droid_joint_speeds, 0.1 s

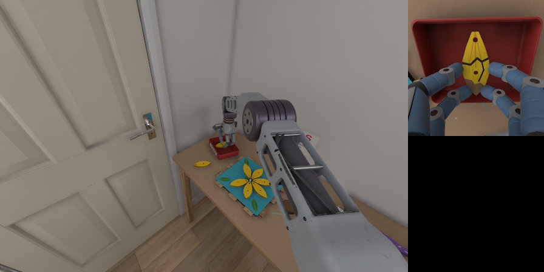R joints -20 72 43 0 65 -15, 993 265 52, 1 0 -100, 82 57 1, 33, tips 19 -24 146, 18 25 146, -18 14 146, -18 -14 146. Torso joints 449. Head 15 37. Camera 278 212 634, 77 20 -60, 26 -97 0

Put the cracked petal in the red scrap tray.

[0.00, 0.16, -0.05, 0.00, -0.11, 0.00, 0.86, 0.000, 0.000, 0.000, 0.000, 0.000, 0.000, 0.000, 0.000, 0.000, 0.000, 0.000, 0.000, 0.000, 0.00, 0.00]
